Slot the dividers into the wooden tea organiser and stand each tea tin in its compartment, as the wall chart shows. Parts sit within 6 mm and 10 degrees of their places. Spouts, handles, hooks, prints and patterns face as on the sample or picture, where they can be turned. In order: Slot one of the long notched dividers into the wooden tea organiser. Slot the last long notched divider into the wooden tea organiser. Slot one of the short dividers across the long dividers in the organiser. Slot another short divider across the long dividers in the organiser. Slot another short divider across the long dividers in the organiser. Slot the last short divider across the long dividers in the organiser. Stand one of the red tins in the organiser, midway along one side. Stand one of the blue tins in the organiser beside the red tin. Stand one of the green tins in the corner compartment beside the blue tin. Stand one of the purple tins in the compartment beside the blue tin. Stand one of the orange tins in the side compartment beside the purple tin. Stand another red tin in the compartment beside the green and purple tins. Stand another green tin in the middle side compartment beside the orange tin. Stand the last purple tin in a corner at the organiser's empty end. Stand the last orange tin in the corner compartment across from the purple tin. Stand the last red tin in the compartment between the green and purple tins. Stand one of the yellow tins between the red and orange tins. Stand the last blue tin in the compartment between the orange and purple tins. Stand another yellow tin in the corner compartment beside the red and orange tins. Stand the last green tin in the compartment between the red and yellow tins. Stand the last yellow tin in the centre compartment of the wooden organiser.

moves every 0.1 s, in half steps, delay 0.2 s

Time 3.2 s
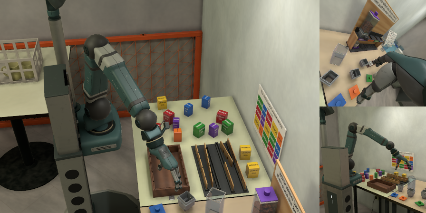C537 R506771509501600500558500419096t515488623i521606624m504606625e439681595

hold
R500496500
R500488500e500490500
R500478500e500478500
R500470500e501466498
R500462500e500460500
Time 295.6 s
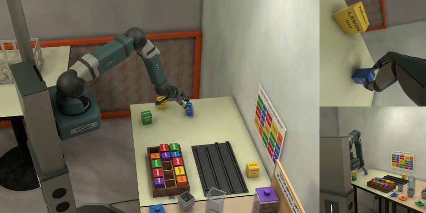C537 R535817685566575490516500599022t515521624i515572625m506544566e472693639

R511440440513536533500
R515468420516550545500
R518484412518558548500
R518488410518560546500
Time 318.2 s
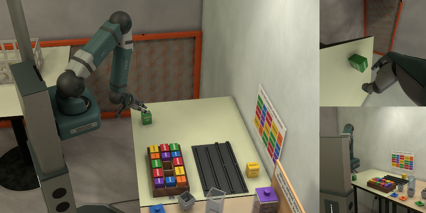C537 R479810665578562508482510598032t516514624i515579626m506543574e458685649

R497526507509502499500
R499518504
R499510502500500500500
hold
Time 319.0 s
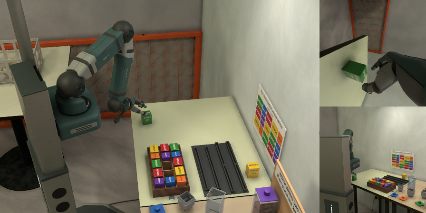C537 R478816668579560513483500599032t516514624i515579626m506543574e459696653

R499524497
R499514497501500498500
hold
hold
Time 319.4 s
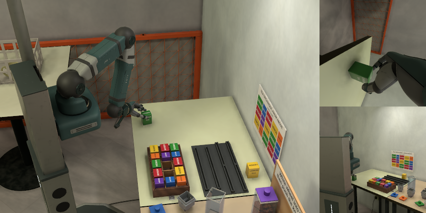C537 R478821668581557515482500598032t516514624i515579626m506543574e460703654

Rt499505500i500494500
hold
Ri500494500
Rt500504500i500494500
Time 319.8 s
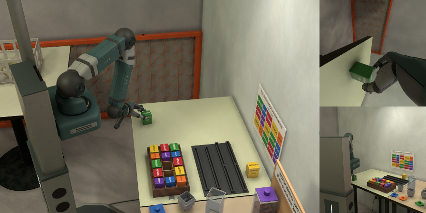C537 R478821668581557515482500598027t515517624i515575626m506543574e460704654

Rt500504500i500494500
Rt501500500i500499500
Rt500503500i500496499m500500499
Rt501505499i501494498m500500497
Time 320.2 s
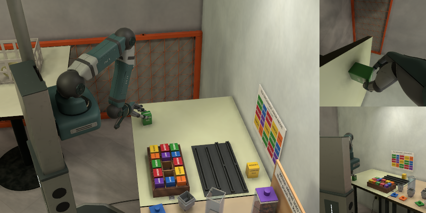C537 R478821668581557515482500598023t515519625i515571626m506543574e460704654

Rt500507499i500493498
Rm500500497
Ri500494499m500500497
Rt500506499m500500497
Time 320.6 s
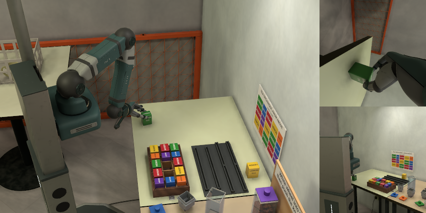C537 R478821668581557515482500598023t515519624i515570625m506544571e460704654

Rm500500497
R500500500499500502500
R501498503498504510500
R503496503496510522500
R506496502497518535500
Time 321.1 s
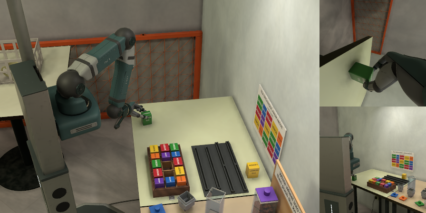C537 R478821668580558515482500598022t515519624i515570625m507544567e460702654

R506494502498526544500
R507494503498532549500
R507496505501534548500
R507496505504538545500
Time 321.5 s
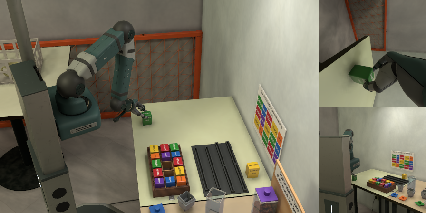C537 R478821668563578502498499600022t514519624i515570625m507544567e459689650

R507496503505540541500
R508496501509542538500
R506498500512544535500
R507498498515546532500
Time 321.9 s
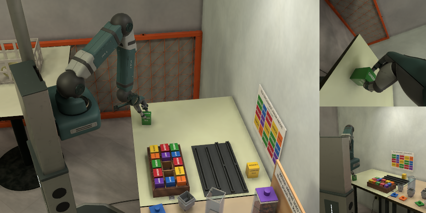C537 R479820668533594491527499596022t514519624i514570625m507544567e459681646

R507498498516548530500
R505500498519548529500
R503498497520546525500
R504490495522544521500
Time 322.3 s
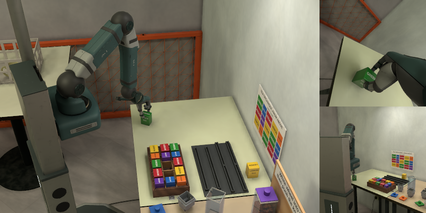C537 R479820668507600496559499581022t514519624i514570625m507544567e460679643

R504474495519538518500
R503444497511522511500
R502418494503508503500
R511412477499504497500
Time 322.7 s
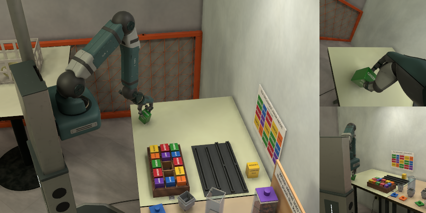C537 R479816668492599510580500560022t515519624i514570625m507544567e460674640

R527422455497508497500
R544452427495514496500
R557478404493518495500
R563492396492520493500
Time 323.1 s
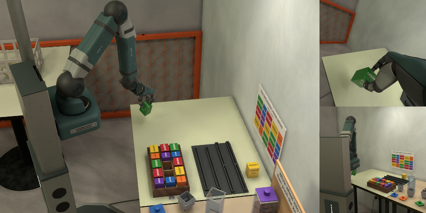C537 R483799661494599510584499555022t515519624i515570625m507544567e456659627

R562498391490520494500
R560498386490520494500
R555498382490520494500
R548500379489520496500
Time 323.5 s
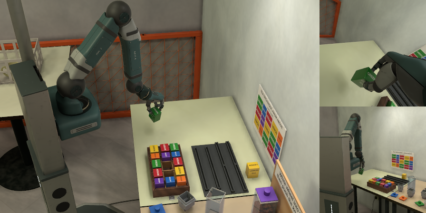C537 R496797639499600505591498542022t515519624i515570625m507544567e462657614

R540500376489520496500
R533500373489520496500
R524498370488520497500
R515498370488522497500
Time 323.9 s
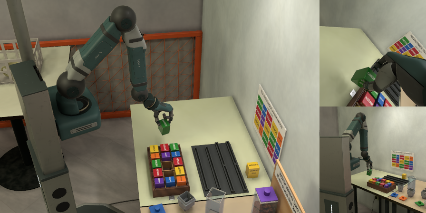C537 R505797614503600497596498528022t515519624i515570625m507544567e467657599

R507500369487522499500
R500500369487522499500
R500498371487520499500
R498498381489518500500
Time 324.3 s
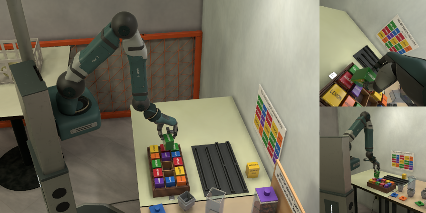C537 R508796587503599489599499512022t515519624i515570625m507544567e467656584

R498502396491516501500
R498512430493510502500
R499522465496504500500
R500520485
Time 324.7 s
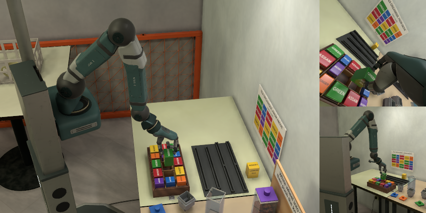C537 R507796564500598482600499499022t515519624i515570625m507544567e466657573

R500512494t499506499i501494499m500501499
hold
hold
hold
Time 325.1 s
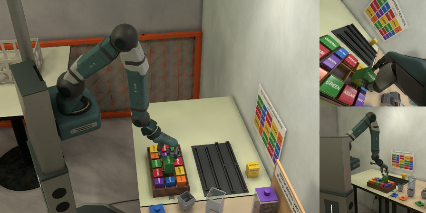C537 R507800562500598481600500498023t514519624i515570625m507544567e469660571

R499512497497500497500
R498526495496498494500
R500534496496498494500
R500536500497498497500
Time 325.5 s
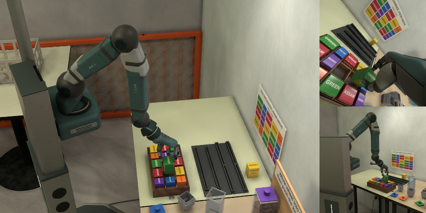C537 R507802561502598480600498499023t514519624i515570625m507545566e471663570

R499534502
R499528502
R502526505500498500500
R503526510
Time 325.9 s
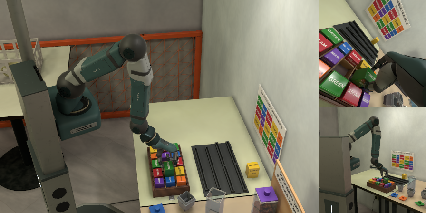C537 R507809561504597478600496500023t514519624i515570625m507545566e477671568

R502526507500498500500
R499522502
R500512500
R497506501
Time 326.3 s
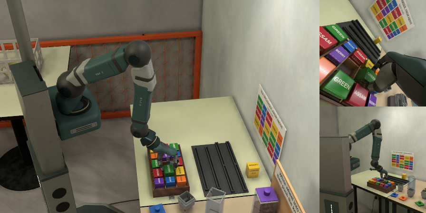C537 R508815562504597478600496501023t514520624i515570625m507545566e481676568

hold
R497504501500500500500t501504500
hold
Rt501503500i501495500
Rt500501500i500498500
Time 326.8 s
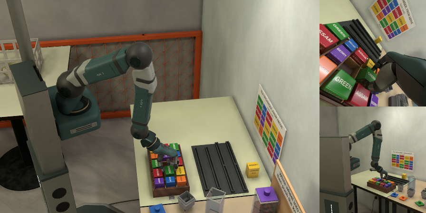C537 R508815562505597478600495501022t513521624i515571625m507545566e481676568

Rt500499500i500501500
Rt500496500i500503500
Rt500495500i500505500
Ri500504500
Rt500494500i500505500
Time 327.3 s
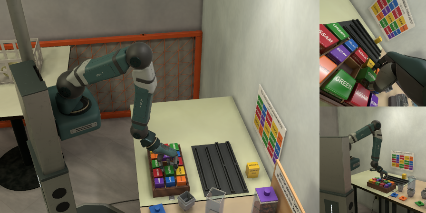C537 R507815562505597478600495501022t513521624i515571625m507544566e481676568

Rt500493500i500505500
Rt500492501i500506501
Rt500492501
Rt500491501i500507501
Rt500490501i500508501
Rt500489501i500509501
Rt500488501
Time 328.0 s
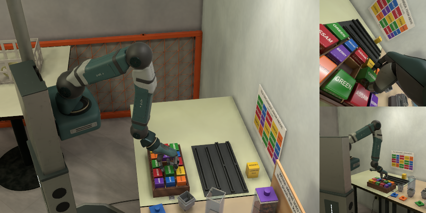C537 R507815562505597478600495501023t513520623i515572625m507544566e481676568

Rt500487501i500510501
Ri499511501
Rt499486501
Rt499485500i499512500
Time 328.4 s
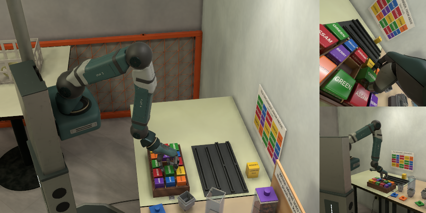C537 R508815562505597478600495501023t513520623i515572625m507544566e481676568

Ri499513500
Rt500484500
R499504502t500484501i499514501
R502488501t500483501
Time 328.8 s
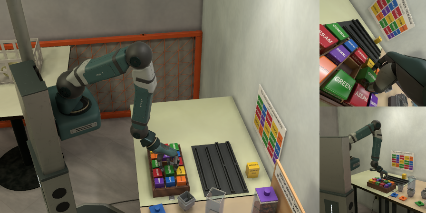C537 R508815562505597478600495501024t513519623i515573625m507544566e481676568

R510470502t501476500i500523500m500500502
R550468505504500501500t502477499i501518499m500499505
R591476508506498500500t501497500i501501500m500500505
R617488510506498500500t501510500i501492500m500499505
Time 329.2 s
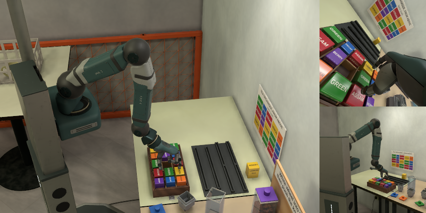C537 R512810562505598479600496501056t514498624i514593625m507544568e478671570

R627496511508500501500t500514501
R629500512508500501500i500495500m500500502
R628500514506500500500m500500501
R628500514506502500500t501502500m500500501
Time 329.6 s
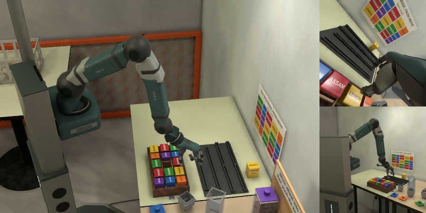C537 R539809564503599484600497501041t514508624i515585625m507543573e480674574

R629500512508504501500
R629500512508504501500
R629500512506504500500
R629500512507504498500
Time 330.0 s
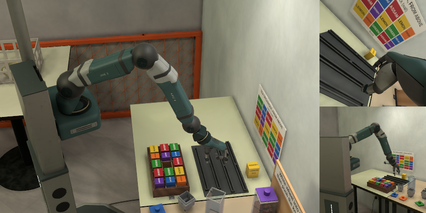C537 R566809567501599490600499499039t515510624i515584625m507543574e487684576

R626502513507504498500
R616504512506504500500
R600506509504504500500
R564518506
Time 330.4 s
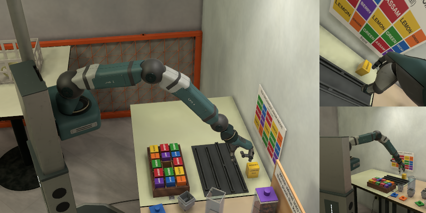C537 R593809570499600495600500496039t515510624i515584625m507543574e493705578

R527530502
R508528501
R502516501
R502508501
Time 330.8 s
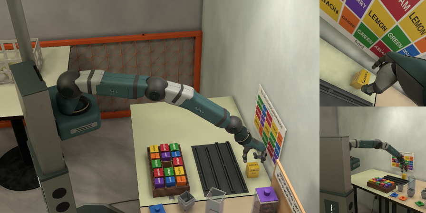C537 R602814571500600496600500495039t515510624i515584625m507543574e494722578

hold
R500500500
hold
hold
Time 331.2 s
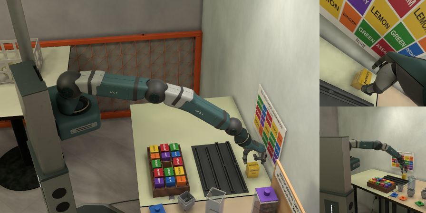C537 R602815571500600496600500495039t515510624i515584625m507543574e494723579

R500510500500500500500
R497524501
R497530501
R499526502
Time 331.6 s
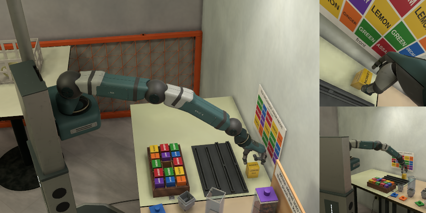C537 R602817571500600496600500495039t515510624i515584625m507543574e494725579

R500516500
hold
hold
Rt500502500i500496500
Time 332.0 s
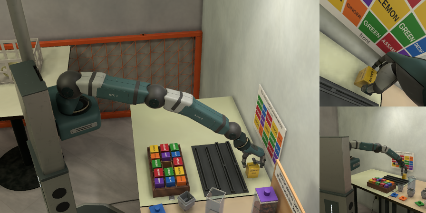C537 R602821571500600496600500495039t515510624i515584625m507543574e494729579

Rt500504500i500495500
Ri500495500
Rt500504500i500495500
Rt500503500i500495500
Rt500503500i500495500
